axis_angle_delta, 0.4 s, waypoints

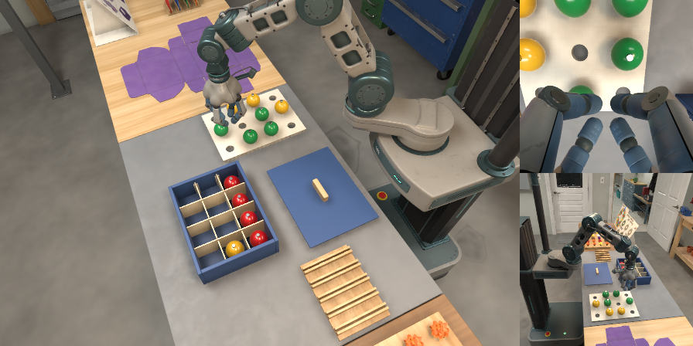R 549 -281 120, 0 1 -100, 65 76 0, 20, tips 0 -20 157, 19 0 158, 0 19 157, -19 0 157. Base. Camera 662 509 931, -14 -56 -82, -94 33 -7

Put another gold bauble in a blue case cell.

position: -3.6 -12.1 -1.9; rotation: -0.50 0.22 -0.84 0.6; gripper: 2.0; thumb: 0.0 0.0 0.0; index: 0.0 0.0 0.0; middle: 0.0 0.0 0.0; ring: -0.1 0.0 0.0
base: 0.0 0.0 0.0
